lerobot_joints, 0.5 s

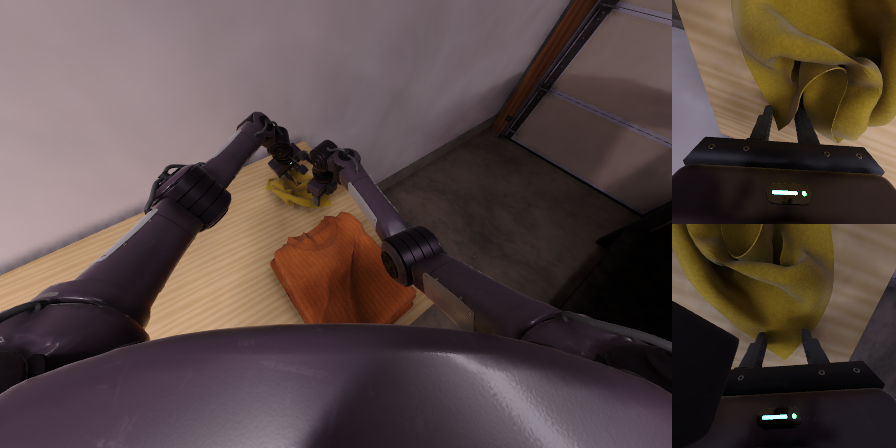R joints 46 -15 -18 40 -26 -79 -5, 625 49 816, 10 9 -99, 81 -58 3, 50. L joints 68 6 -56 19 -51 -34 -59, 735 169 826, 34 1 -94, -65 72 -23, 32. Torso joints 748. Base. Head 0 58. Camera 126 1 1444, 52 0 -85, 0 -100 0
{"right_j1.pos": 45.7, "right_j2.pos": -15.4, "right_j3.pos": -18.1, "right_j4.pos": 40.0, "right_j5.pos": -26.4, "right_j6.pos": -78.7, "right_j7.pos": -4.6, "right_grip.pos": 46, "left_j1.pos": 68.3, "left_j2.pos": 5.7, "left_j3.pos": -56.2, "left_j4.pos": 18.6, "left_j5.pos": -51.5, "left_j6.pos": -33.8, "left_j7.pos": -58.6, "left_grip.pos": 29, "t1.pos": 748.1, "forward.pos": 0.0, "left.pos": 0.0, "turn_left.pos": 0.0, "pan.pos": 0.0, "tilt.pos": 58.1}

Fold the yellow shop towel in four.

{"right_j1.pos": 45.2, "right_j2.pos": -15.1, "right_j3.pos": -18.6, "right_j4.pos": 40.4, "right_j5.pos": -26.4, "right_j6.pos": -78.1, "right_j7.pos": -4.5, "right_grip.pos": 37, "left_j1.pos": 68.1, "left_j2.pos": 6.3, "left_j3.pos": -56.4, "left_j4.pos": 19.7, "left_j5.pos": -52.1, "left_j6.pos": -34.0, "left_j7.pos": -57.9, "left_grip.pos": 24, "t1.pos": 747.9, "forward.pos": -0.1, "left.pos": 0.1, "turn_left.pos": 0.0, "pan.pos": 0.0, "tilt.pos": 58.1}
